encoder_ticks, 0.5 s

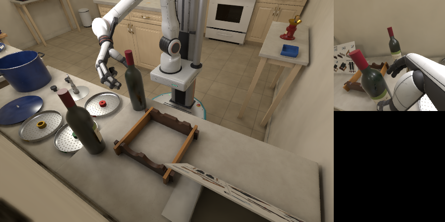R joints 23 -2 119 50 71 -61, 567 59 160, -1 78 -63, 100 2 0, 91, tips 21 10 177, 34 123 178, 9 123 178, -14 58 94, -31 56 85. Torso joints 377. Base. Camera 1010 570 595, -58 -38 -72, -52 85 -3
2305,2022,3407,2614,2852,1348,91,21,10,177,34,123,178,9,123,178,-14,58,94,-31,56,85,377,0,0,2048

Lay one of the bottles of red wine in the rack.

2253,2018,3466,2692,2777,1322,91,21,10,177,34,123,179,9,123,178,-14,58,94,-30,56,84,377,0,0,2048
